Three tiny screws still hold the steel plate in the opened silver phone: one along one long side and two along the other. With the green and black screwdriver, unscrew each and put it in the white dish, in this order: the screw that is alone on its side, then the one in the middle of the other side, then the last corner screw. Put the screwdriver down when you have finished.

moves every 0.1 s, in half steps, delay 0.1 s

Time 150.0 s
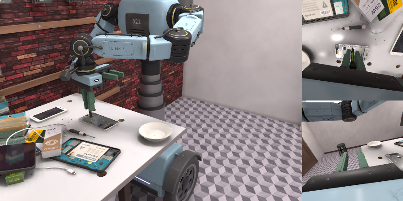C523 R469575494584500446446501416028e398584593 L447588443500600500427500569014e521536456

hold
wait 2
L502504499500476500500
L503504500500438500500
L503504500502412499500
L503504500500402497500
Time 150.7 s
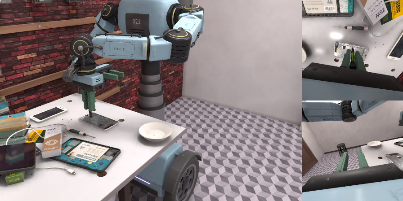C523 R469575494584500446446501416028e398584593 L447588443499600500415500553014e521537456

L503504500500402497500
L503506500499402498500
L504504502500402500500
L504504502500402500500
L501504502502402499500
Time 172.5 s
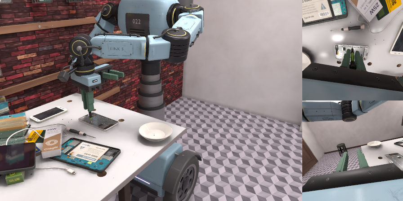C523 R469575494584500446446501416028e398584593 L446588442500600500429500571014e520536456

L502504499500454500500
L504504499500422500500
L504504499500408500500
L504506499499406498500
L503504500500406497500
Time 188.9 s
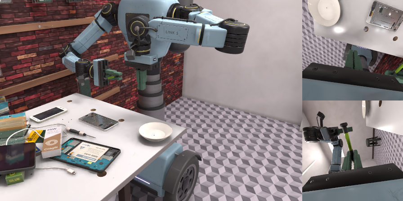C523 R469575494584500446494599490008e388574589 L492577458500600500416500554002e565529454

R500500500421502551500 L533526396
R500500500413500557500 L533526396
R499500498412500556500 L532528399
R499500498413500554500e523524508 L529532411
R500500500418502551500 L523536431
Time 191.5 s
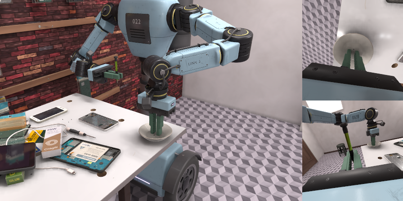C523 R469575493584500446446500416008e399585593 L504601424500600500416500554012e571536456

hold
hold
L500486500500500500516
L498472501
L495456506
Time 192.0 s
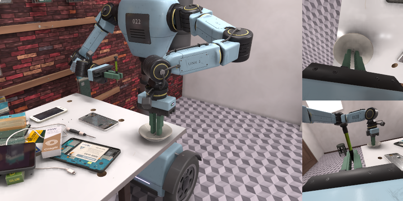C523 R469575493584500446446500416008e399585593 L504600424500600500416500554014e571536456

L486448518
L468450544
L448454571
L439458585
L437460586
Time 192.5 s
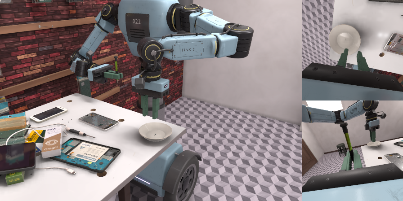C523 R469575493584500446446500416008e399585593 L497588433500600500416500554028e569533455

L437462586
L436460588e442486486
L436458588
L437458586
L436460588
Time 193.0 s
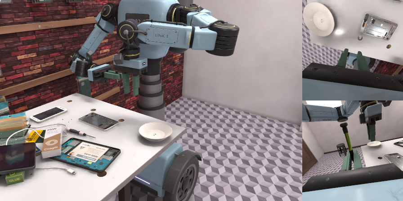C523 R469575493584500446446500416008e399585593 L481577457500600499416500554028e555530452

L436460585
L437460586
L442464586
L459484583
L480504577
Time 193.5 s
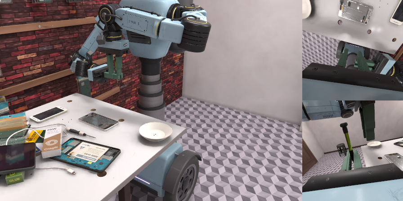C523 R469575493584500446446500416008e399585593 L464566480500600499416500554028e532527452

L501516559
L515516544
L516512525
L511508514e504500499
L505504506e500492500
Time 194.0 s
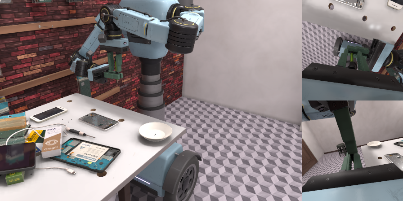C523 R469575493584500446446500416008e399585593 L464569495500600499416500554028e525529454

Le500496500
hold
L500498500
L500500500500500500472
L500500500
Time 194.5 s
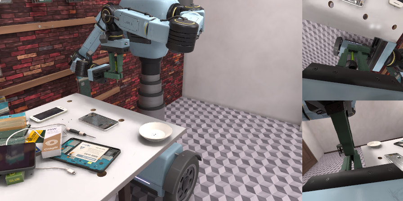C523 R469575493584500446446500416008e399585593 L464569496500600499416500554028e525528454

hold
hold
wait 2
R500500500500500500520
hold
hold
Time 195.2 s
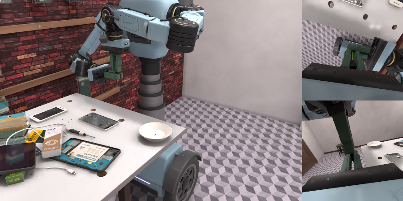C523 R469575493584500446446500416014e399585593 L464569496500600499416500554014e525528454

hold
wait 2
L505498496
L517498490
L527498475
L530498460500502500500
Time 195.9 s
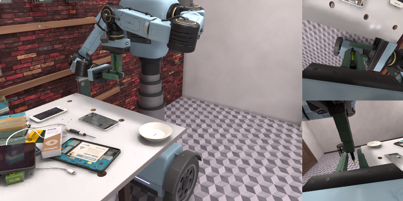C523 R469575493584500446446500416028e399585593 L466569495500600499416500554014e527528453

L520504440502506499500
L499512418500512500500
L481518404500516500500
L474522397500516500500
L473522393498516501500
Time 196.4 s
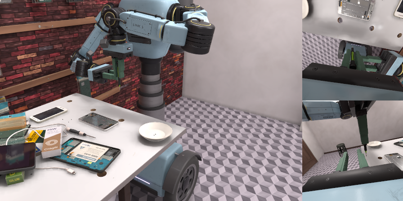C523 R469575493584500446446500416028e399585593 L468571477500600500421500561014e538529452

L472522391498516501500
L470522393498516501500
L470522393498516501500
L475522402498514501500
L478524419496512501500e471498504
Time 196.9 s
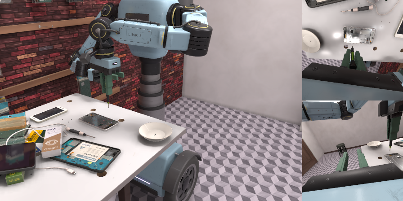C523 R469575493584500446446500416028e399585593 L461577448500600501430500572014e535530452

L483526448496508501500e478500504
L491526474498504501500e490508503
L497526492e498508501
L499520498e498510501
L500510500e500504500
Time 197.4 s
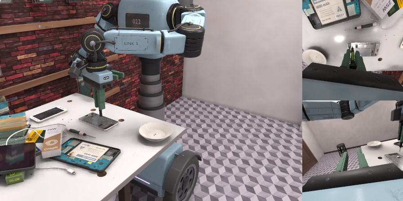C523 R469575493584500446446500416028e399585593 L457584436500600500435500576014e531532453

L498506501
hold
hold
hold
L501506502
L501512502
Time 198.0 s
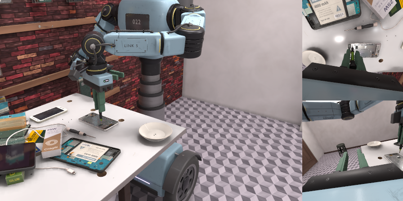C523 R469575493584500446446500416028e399585593 L457585436500600500435500576014e531532453

hold
hold
hold
L500502500
L500504500
L500506500
